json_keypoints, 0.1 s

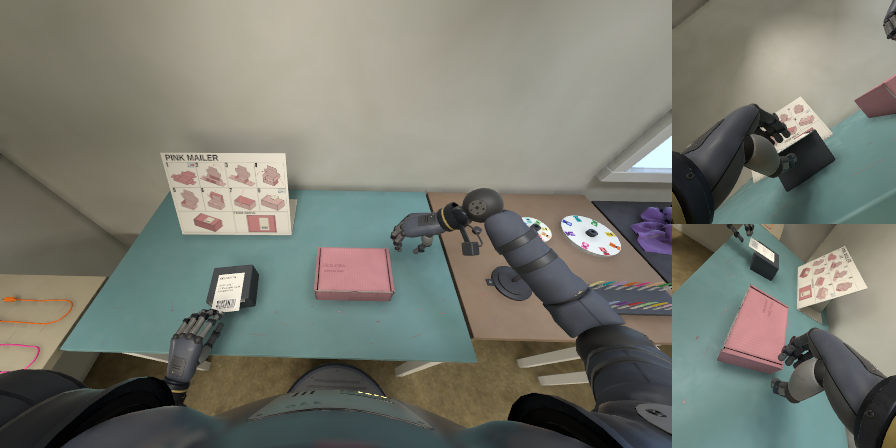R 469 -190 965, 0 0 -100, 24 97 0, 30, tips 15 25 124, 21 69 125, 4 69 125, -12 70 122, -27 72 109. L 277 320 880, 86 -18 -47, -46 10 -88, 26, tips 15 -26 124, 21 -68 126, 4 -67 125, -12 -68 121, -28 -70 109. Base. Head 2 52. Camera 125 2 1508, 62 2 -79, 3 -100 0
{"right": {"points": [469.0, -190.2, 1085.2, 462.7, -214.3, 965.2, 474.9, -166.0, 965.2], "thumb": [15.2, 24.6, 123.9], "index": [21.2, 69.3, 125.0], "middle": [4.1, 69.4, 125.2], "ring": [-12.4, 70.3, 121.8], "little": [-27.2, 72.0, 109.4]}, "left": {"points": [173.6, 341.6, 936.4, 266.5, 322.3, 859.4, 287.9, 317.9, 900.3], "thumb": [15.0, -26.3, 124.3], "index": [21.2, -67.9, 125.5], "middle": [4.1, -67.4, 125.3], "ring": [-12.4, -67.5, 121.3], "little": [-27.8, -69.7, 108.8]}, "base": [0.0, 0.0, 0.000], "head": [0.034, 0.906]}

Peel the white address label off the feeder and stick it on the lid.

{"right": {"points": [469.3, -190.2, 1085.1, 463.0, -214.4, 965.1, 475.2, -165.9, 965.1], "thumb": [15.3, 24.3, 123.9], "index": [21.2, 69.9, 125.0], "middle": [4.1, 69.5, 125.1], "ring": [-12.4, 69.4, 121.9], "little": [-27.3, 72.4, 109.4]}, "left": {"points": [190.8, 338.1, 936.4, 283.7, 318.8, 859.4, 305.1, 314.4, 900.1], "thumb": [14.7, -26.4, 124.3], "index": [21.2, -67.7, 125.5], "middle": [4.4, -66.6, 124.9], "ring": [-12.3, -67.7, 121.4], "little": [-27.9, -69.8, 108.8]}, "base": [0.1, 0.0, 0.000], "head": [0.032, 0.906]}
